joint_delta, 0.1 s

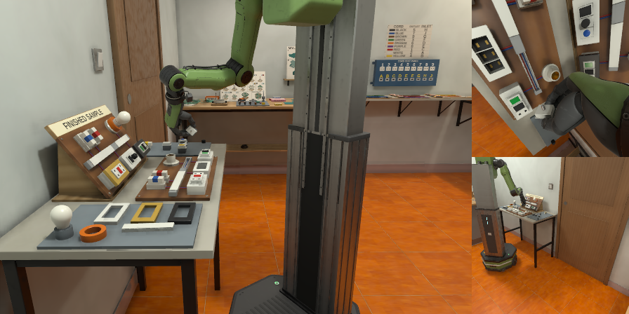R joints -14 25 109 -112 9, 218 -358 947, -80 -23 -56, 60 -39 -70, 17, tips 15 32 124, 23 64 125, 7 64 125, -11 43 55. Torso joints 910. Base. Camera 802 743 1200, -56 -78 -28, -81 59 -1

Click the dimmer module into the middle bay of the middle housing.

R484509482501360486t502522492i498488496m499490496r500500500 B500500500
